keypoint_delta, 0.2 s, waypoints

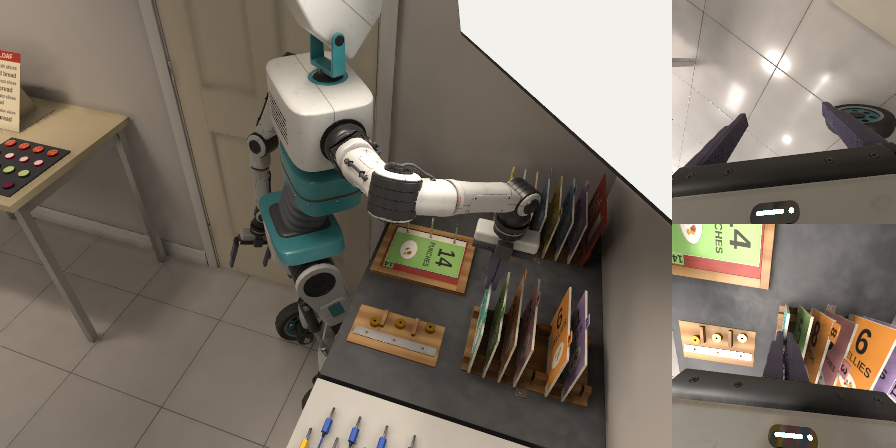R 347 888 782, -3 100 1, 94 3 -35, 4. L -376 1468 1411, -32 94 -11, 88 34 34, 128. Base. Camera 1860, -1 67 75, 100 2 0

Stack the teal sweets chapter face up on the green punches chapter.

R500464501507501504499500508 L500500500 B500500500
